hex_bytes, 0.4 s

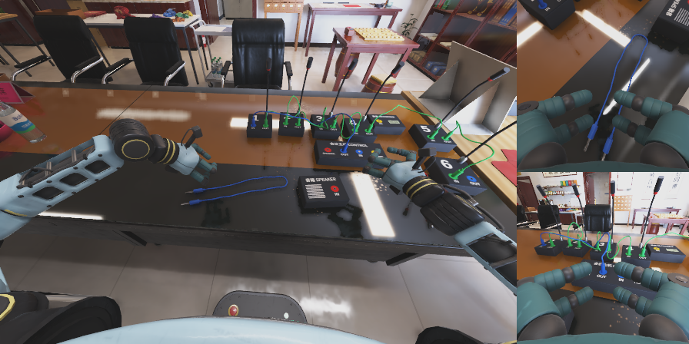R 355 358 374, -16 15 98, 99 0 16, 24, tips 19 -20 109, 19 20 109, -19 21 109, -19 -20 109. L -145 399 353, 49 79 37, 59 1 -81, 23, tips 19 20 109, 19 -20 109, -19 -20 109, -19 20 109. Base. Head 4 50. Camera 510, 0 77 64, 100 0 0

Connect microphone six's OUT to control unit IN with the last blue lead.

8178007F78027F47F6C858008008008008008008008008008008008006568F487D7053D3A62CB4800800800800800800800800800800800800800800800800800
